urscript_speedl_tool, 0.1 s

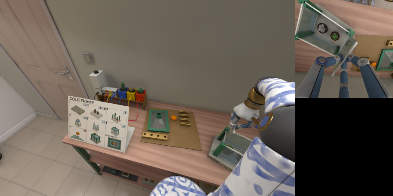R 451 476 341, -2 100 -1, -81 -1 59, 0, tips 0 -10 145, 4 4 145, -6 4 145. Base. Camera 723, 0 64 77, 100 0 0

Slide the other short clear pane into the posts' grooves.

speedl(in_tool([-0.003, -0.001, 0.140, 0.00, 0.00, 0.00]), a=5)
rq_move(195)
set_thumb([0.000, 0.000, 0.000])
set_index([0.000, 0.000, 0.000])
set_middle([0.000, 0.000, 0.000])
set_base([0.000, 0.000, 0.00])
